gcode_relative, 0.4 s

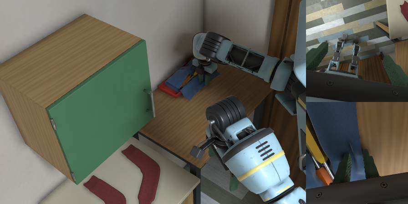R 131 -782 21, 1 -5 -100, -49 87 -4, 23. L 431 -31 414, -1 0 -100, 0 -100 0, 110. Base. Camera 747 514 1266, -19 -70 -69, -94 34 -8

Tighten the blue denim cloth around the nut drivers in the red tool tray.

T1 G91 G1 X0.1 Y-0.2 Z-6.7 A1.1 B0.8 C-0.4 S23.3
